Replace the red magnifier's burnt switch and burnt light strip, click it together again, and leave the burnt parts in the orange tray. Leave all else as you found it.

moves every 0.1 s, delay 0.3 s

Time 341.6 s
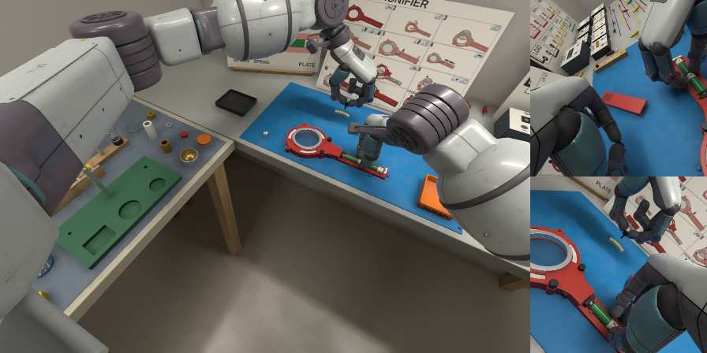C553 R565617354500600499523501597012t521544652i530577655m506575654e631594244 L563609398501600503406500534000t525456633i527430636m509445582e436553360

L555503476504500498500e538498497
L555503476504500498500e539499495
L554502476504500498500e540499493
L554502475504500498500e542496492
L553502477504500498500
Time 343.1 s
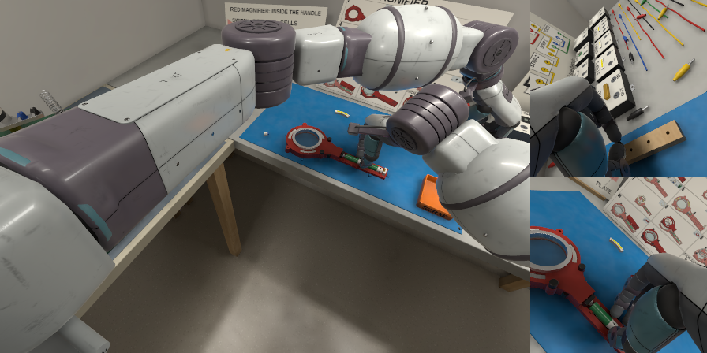C553 R565617354500600499523500597012t521544652i530577655m506575654e631594244 L634613367506599516407499536000t525456633i527430636m509445582e498552349

hold
hold
L500503501
L500505499t499497499i501504498m500500501
L501506500
L502507502
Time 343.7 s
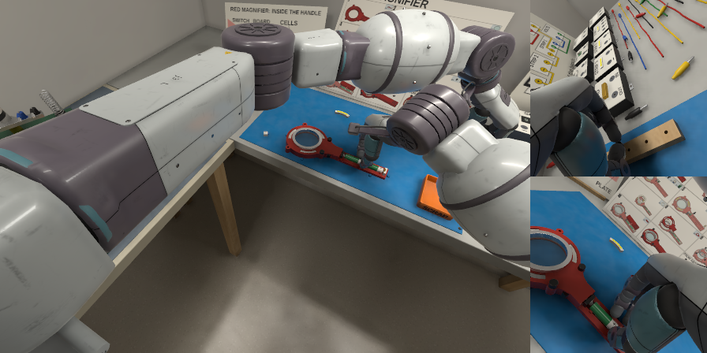C553 R566617354500600499523500597012t521544652i530577655m506575654e631594244 L634614367507598516407500536000t525456633i527430636m509445582e498553349

L502507503
L501508503
L500508503
L500508503
L501506503
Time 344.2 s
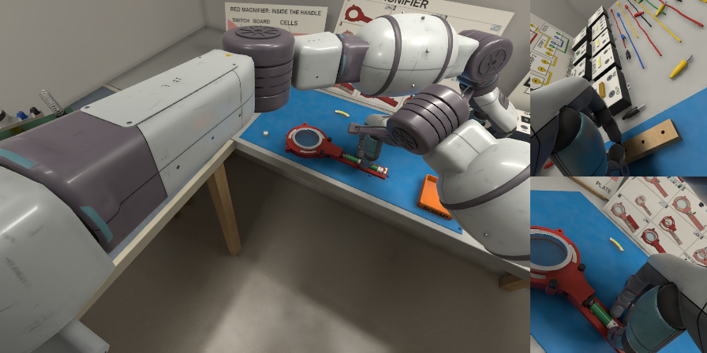C553 R566617354500600499523501597012t521544652i530577655m506575654e631594244 L634616366507598516407500536000t524456633i527431636m509445583e498554349

hold
hold
hold
Lt500498499i500502499
Lt500499500i500501500
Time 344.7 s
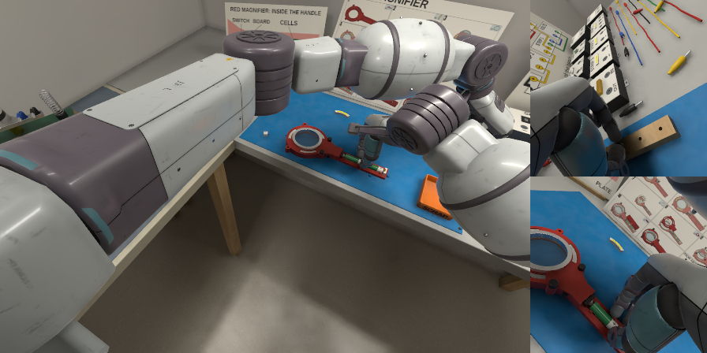C553 R566617354500600499523500597012t521544652i530577655m506575654e631594244 L634618367507598516407500536000t524456634i527431636m509445583e498555349

Lt500501500i500499500
hold
Lt500502500i500498500
Lt500504500i499495500m500500504
Lt500506500i499492500m500500507
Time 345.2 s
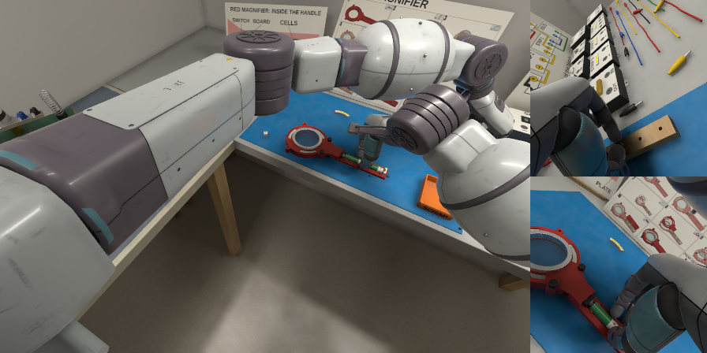C553 R566617354500600499523500597012t521544652i530577655m506575654e631594244 L634618367507598516407500536000t524456634i527431636m509445583e498555349

Lt500504499m500500507
Lm500500506
hold
L501500502
L501493502
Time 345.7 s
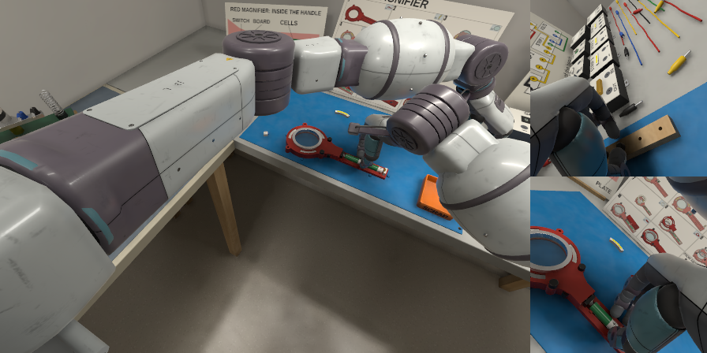C553 R566617354500600499523501597012t521544652i530577655m506575654e631594244 L634618367507598516407500536008t524462633i526422636m509446590e498555349

L497486504m500500501
L486483509499500501500e486488508
L473485516498500501500t501499500e475489513
L461489523497500501500e464496515
L451497527496500501500t500499500e456501516
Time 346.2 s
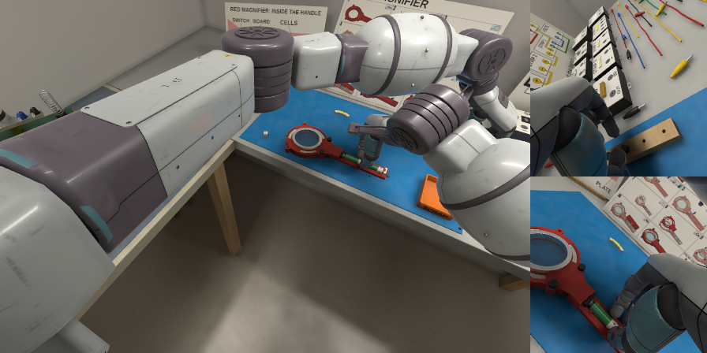C553 R565617354500600499523501597012t521544652i530577655m506575654e631594244 L633615367507598516407500536008t524462633i526422636m509446592e497554349

L445500530495500502500e453501515
L442502531495500502500e453503513
L442503531496500502500e452504510
L442503531496500502500e454503507
L442503531495500502500e457503505
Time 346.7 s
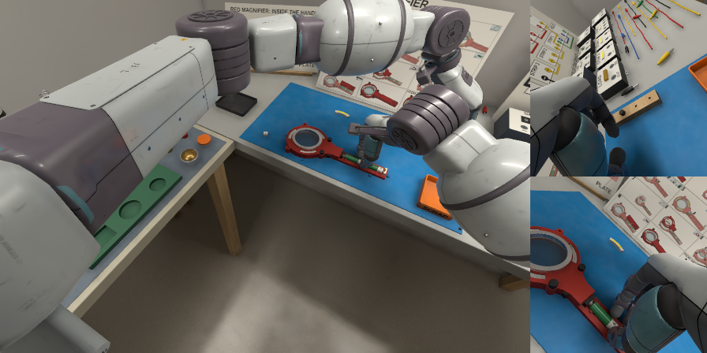C553 R566617354500600499523500597012t521544652i530577655m506575654e631594244 L608608379505599512407500536007t524461633i526422636m509446593e472551358

L441503530495501502500e458503503
L440504526496504502500e458505501
L440503517497510501500e460504500
L441503502498520500500e463506498
L450503487499528498500e469507497
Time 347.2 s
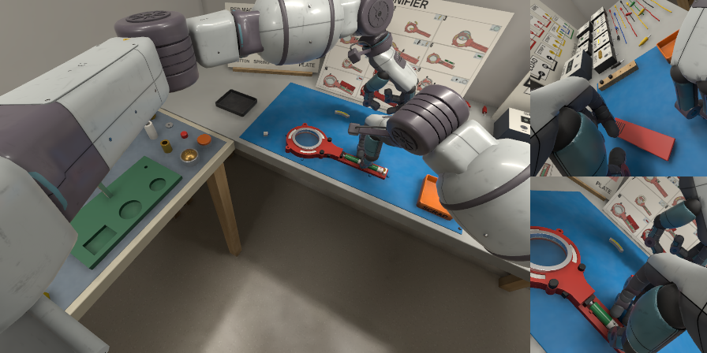C553 R566618354500600499523500597012t521544652i530577655m506575654e631594244 L576609393503600505407501537007t524461633i526422636m509446593e447554361

L465504474501532497500e480507497
L480503467503532497500e490505498
L488503467503529497500e495503499
L491504470503525498500
L492506476503521499500
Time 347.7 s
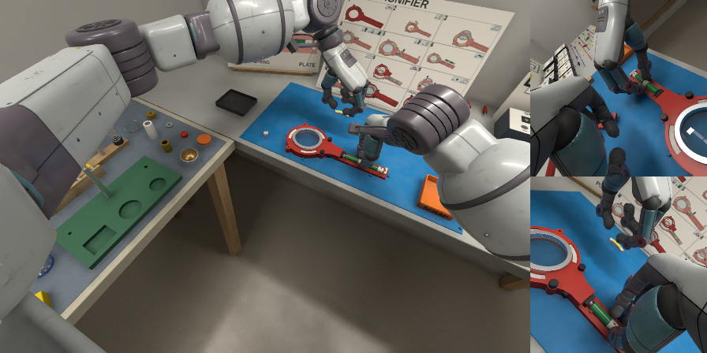C553 R566618354500600499523501597012t521544652i530577655m506575654e631594244 L551609387510599505432503574007t524461633i526422636m509446593e432557359

L495508483502516499500
L498512491500510500500
L500512497
L500509500500502501500
L501504502500501500500
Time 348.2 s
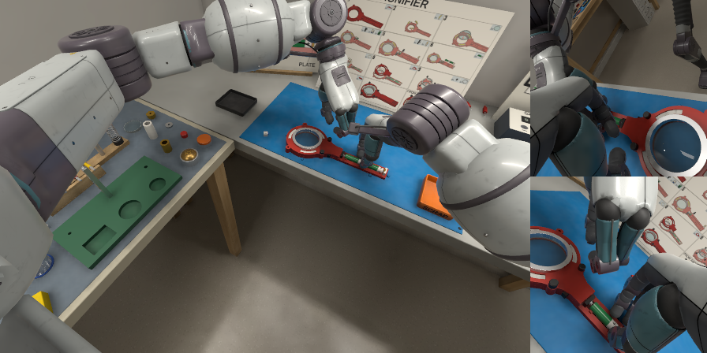C553 R566617354500600499523500597012t521544652i530577655m506575654e631594244 L546610373517598506465500594007t524461633i526422636m509446593e430559359

hold
L501502502
L500504502
L499509501
L499514501
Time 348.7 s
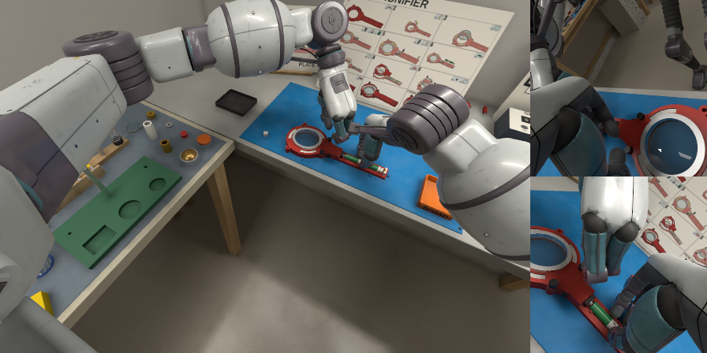C553 R566617354500600499523500597012t521544652i530577655m506575654e631594244 L546613372517598506468500595007t524461633i526422636m509446593e430560359

L500514501
L501512502e499502499
L501509502e500499500
L501507502
hold
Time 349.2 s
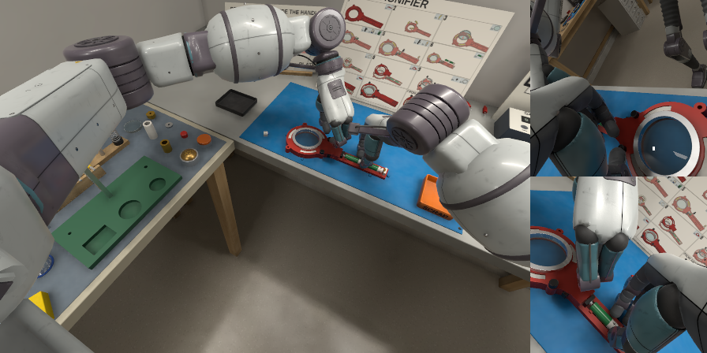C553 R566617354500600499523501597012t521544652i530577655m506575654e631594244 L546617372517598506468500595007t524461633i526422636m509446593e430562358

hold
hold
Lt500498500i500504499
Lt500496500i500506499
hold
Lt500497500i500505500
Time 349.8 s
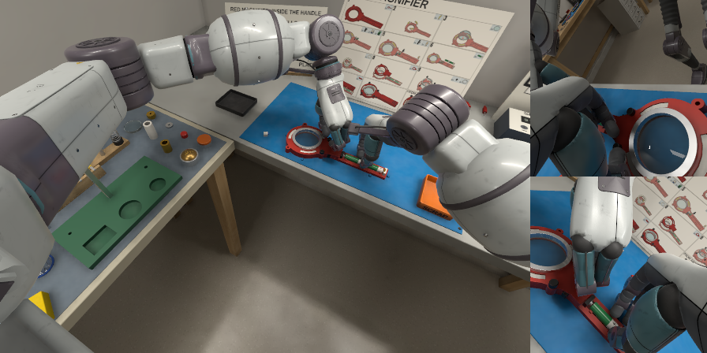C553 R566618354500600499523501597012t521544652i530577655m506575654e631594244 L546619372517598506468500595007t524461633i526422636m509446593e430562358

Lt500497500i500504500
Li500504500
Lt500502500i500505500
Lt500499500i500501500
Lt501493496i501506496m500500497
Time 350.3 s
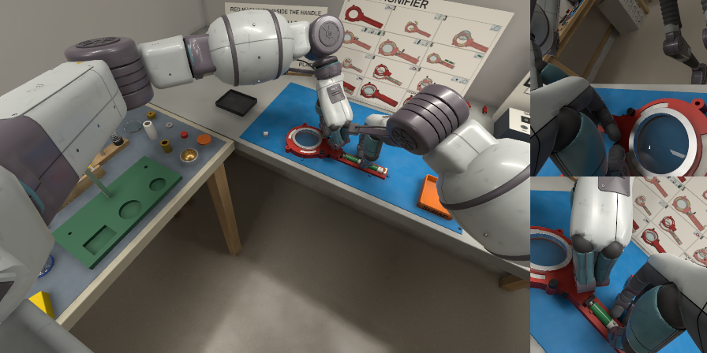C553 R566618354500600499523501597012t521544652i530577655m506575654e631594244 L546619372517598506468500595000t524457633i527430635m509446593e430562358

Lt502486494i502511493m500501496
Lt502483492i503514491
Lm500500496
Lt502483492i503516491m500500496
Lm500500496
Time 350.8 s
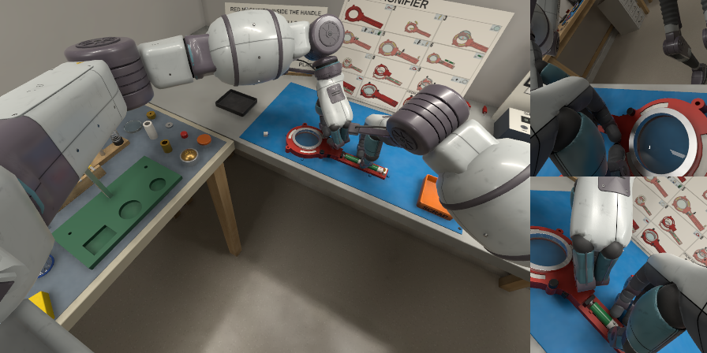C553 R566617354500600499523501597012t521544652i530577655m506575654e631594244 L546619372517598506468500595000t524457633i527431635m509446590e430562358

Lt503483491i502516490m500500496
L500502502
L500501502t504484491i501515491m500500496
L501500502t504488494i501511494m500500496
L501499502t503492496i500507496
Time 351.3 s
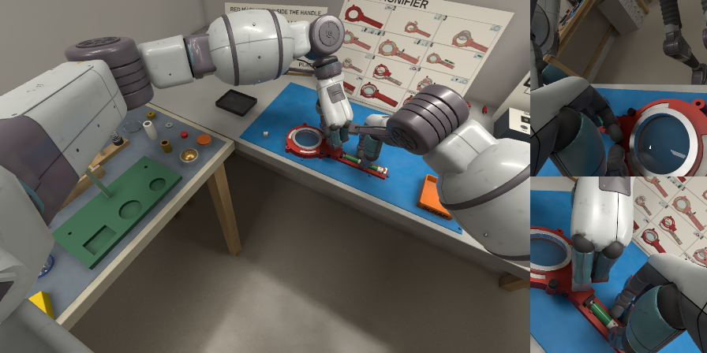C553 R566618354500600499523500597012t521544652i530577655m506575654e631594244 L545619372517598506468500595000t523457634i529431636m509446584e430562358

L501498502t502491495i501508495m500499497
L501497502t502489494i502510494
L500497502t502487493i503511493m500498499
L500497502t502486493i503513492
L500498502t502485492i502514491
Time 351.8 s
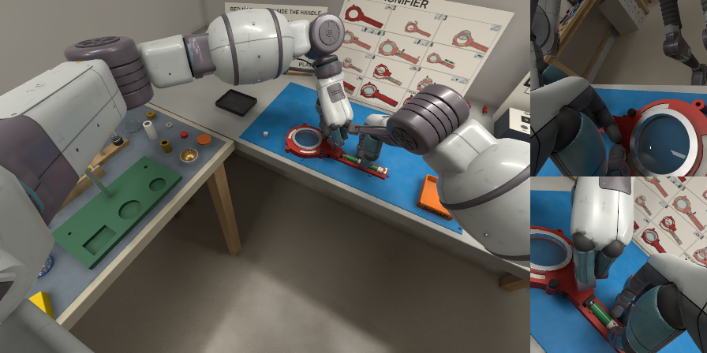C553 R565617354500600499523501597012t521544652i530577655m506575654e631594244 L545618372517598506468500595000t525457634i527431636m509445579e430562358

Lt502483491i501516489
L500500502
Lt502488494i497510495
Lt503488495i501511494
hold
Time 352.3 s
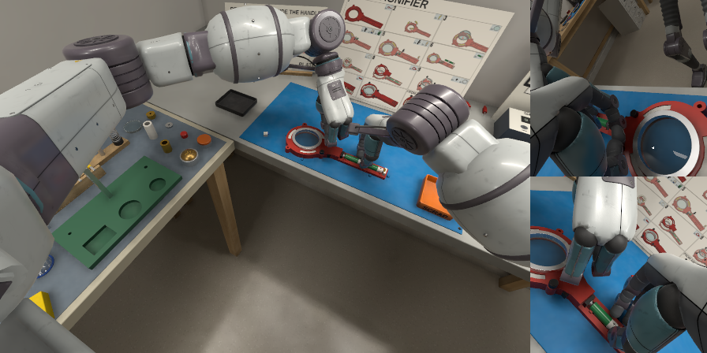C553 R566618354500600499523500597012t521544652i530577655m506575654e631594244 L545617372517598506468500595000t523450630i530437633m509444578e430561358

Lt503487494i501512493
Li502513493
R501502502500500500500 Li502512493
Li502512492
Lt504488493
Rt500505499i500498500 Li504511492
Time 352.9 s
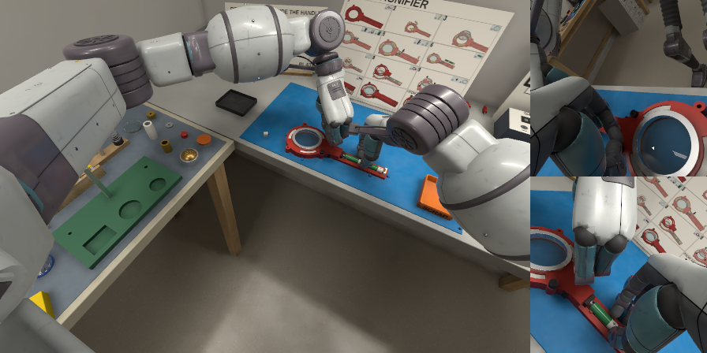C553 R566618354500600499523501597012t521544652i530577655m506575654e631594244 L545617372517598506468500595000t523449631i529437634m509444578e430561358

Rt500504499i500498499 Lt504489493
R500504501t500498501i500503501m500501501 L500499501t503492494i503507494m500501501
R500506501t500497501 L501495501t502502498i501497498m500502504
R500508501t500496501 L502492501t501513501i499485502m500502511
R501510500t500497501 L503492501t500517503i497480504m500499510
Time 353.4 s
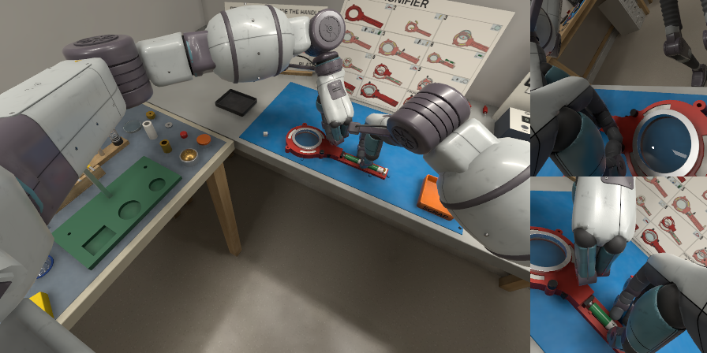C553 R565617354500600499523500597011t522543652i530573653m506575654e631594244 L545617372517598506468500595000t522450631i528437634m509444579e429561358

R501511500t500497501 L503494502t500513503i498485503m500500508
Li498494501m500500505
Rt500496501i500503501 Lt500500501i498500500
hold
Lt500498500i499502500
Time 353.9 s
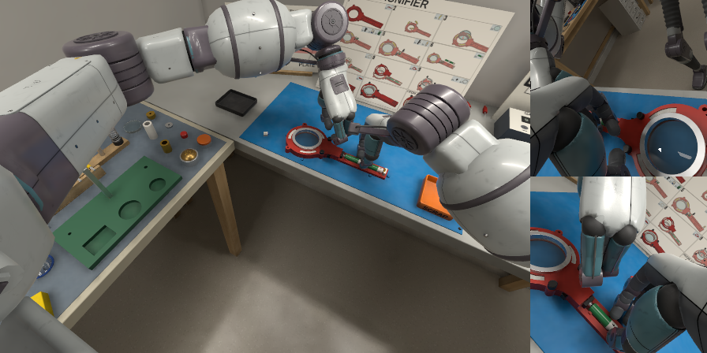C553 R566617354500600500523500597013t521541653i530574654m506576654e631595244 L546613372517598506468500595013t523465633i529418636m509445590e430560358

Ri500504501
hold
Rt500496502 L500500501t501499500i500501500
Rt500495502i500505502
hold
Lt500499500i500501499
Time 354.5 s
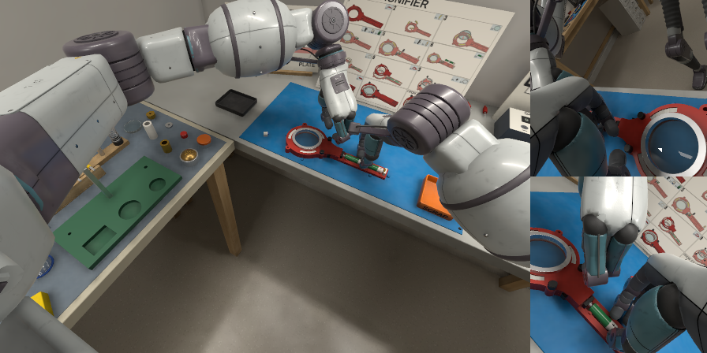C553 R566617354500600500523500597013t521541653i530574654m506576654e631595244 L546613372517598506468500595010t523463633i526420636m509446593e430560358

hold
R501512500i500505501 L501503501t500499500
R501513500 L499508500
R501515500i500506501 L498513500
R501516500 L498514501
R501517501 L500512501
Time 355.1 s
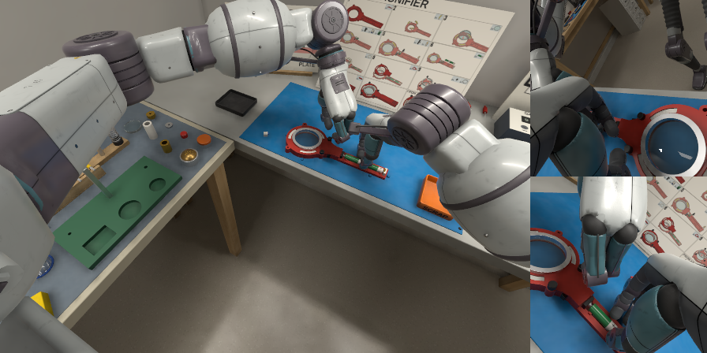C553 R566617354500600500523500597015t521540654i530575654m506576654e631595244 L546614372517598506468500595008t524462633i526421635m509446593e430560358

L501510502
Rt500496500 L501507502
R501517500i501506502
hold
L501502502
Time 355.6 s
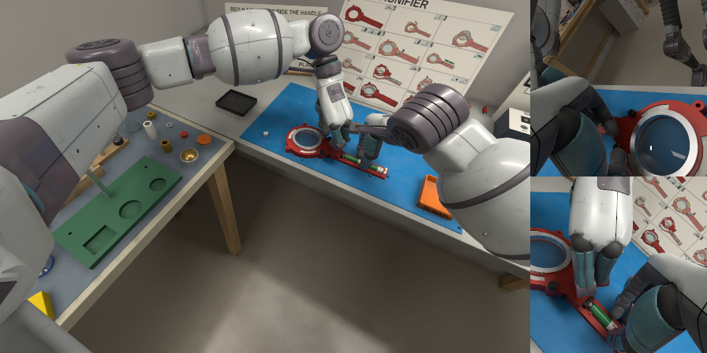C553 R566617354500600500523500597015t521540654i529575654m506576654e631595244 L545619372517598506468500595008t524462633i526421635m509446593e430563358

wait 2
Rt500498501
L501502503
Ri500507502
Rt500498501i500508502
hold
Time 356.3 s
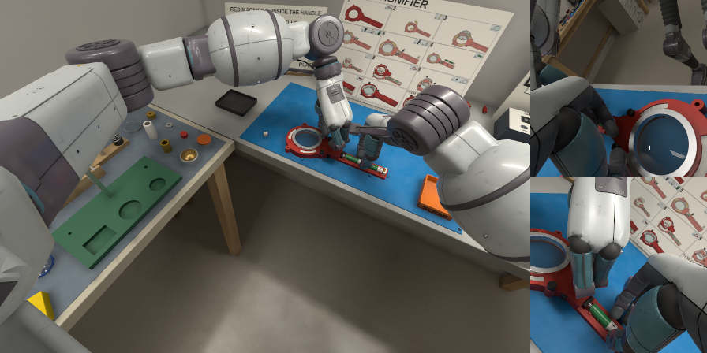C553 R566617354500600501523499597016t521539653i530575654m506576654e631595244 L545619372517598506468500595008t524462633i526421635m509446593e430563358

Rt500498501
Rt500498501
Lt500497500i500503500
Rt500498501 Lt500496500i500504500
Li501504500
Lt500497500i501504500
Ri501508503 Lt500497500i501504500
Lt500497500i500504500
Lt500502500i500504501
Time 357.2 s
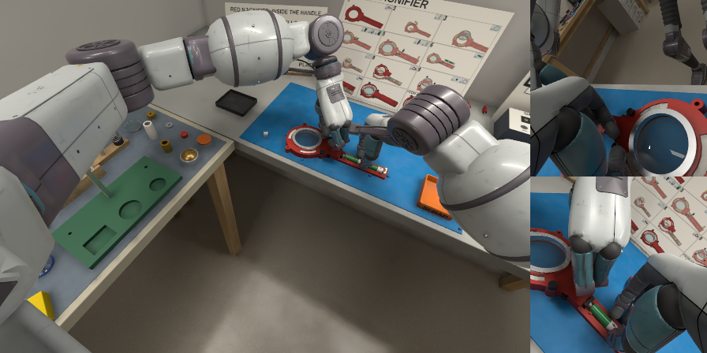C553 R566617354500600500523500597015t521540653i530575654m506576654e631595244 L545619372517598506468500595002t524458633i527426635m509446593e430563358

Ri501509502 Lt500502500i500504501
Li500502500
Lt501493498i501505497m500500499
Ri501509502 Lt501487494i502510493m500500496
Rt500498500 Lt502482491i503514490
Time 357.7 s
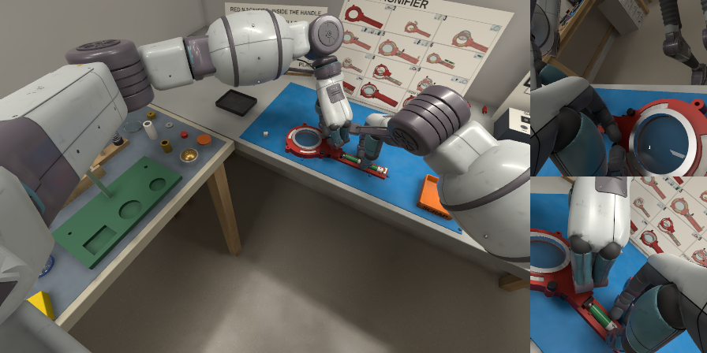C553 R566617354500600501523499597015t521540654i530575655m506576654e631595244 L545619372517598506468500595000t524459633i527431636m509446593e430563358

Lm500500496
Li503516490m500500496
Ri500510502 Lm500500496
Lt503485493i500514492m500500496
Rt500499501 Lt503487494i502512493m500500496
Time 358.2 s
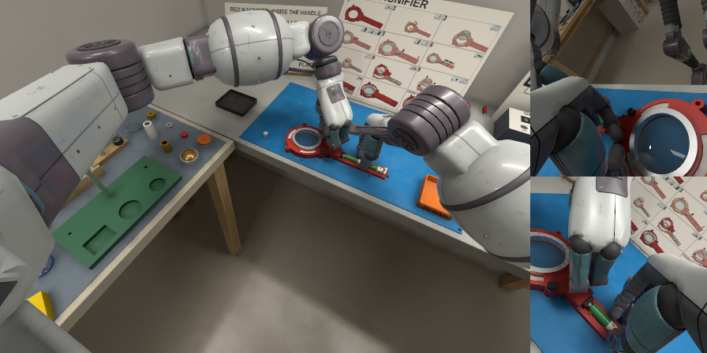C553 R566617354500600501523499597015t522540653i530575655m506576654e631595244 L545619372517598506468500595000t523456633i530431636m509446587e430563358

Rt500499501 Lt503485492i503514491m500500496
L501500503m500500496
L501499503t503484492i503515491m500499497
L501498503i503516490e499495501
L501497502t503483491m500499499
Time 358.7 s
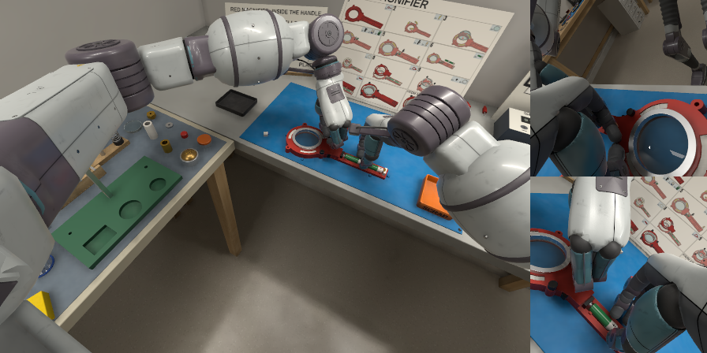C553 R566617354500600501523499597015t521541653i530576655m506576654e631595244 L545619372517598506468500595000t523457634i527431636m509446582e430563358

L501497502m500499499
L500499502499499500500
L500499502
hold
Lt504486493i500515490
